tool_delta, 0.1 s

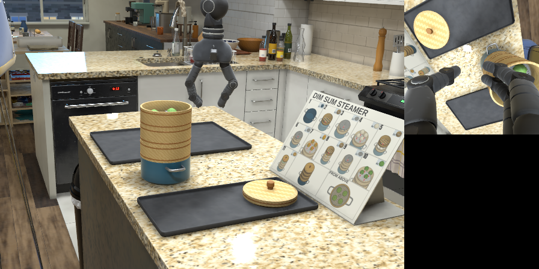R 32 314 1379, -1 100 0, -100 -1 4, 43, tips 0 -34 177, 15 31 178, -15 32 178. Base. Camera 583, 1 29 96, 100 -3 0

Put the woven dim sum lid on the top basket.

R521454521502501513494t500506499i500497500m500497500 B500500500
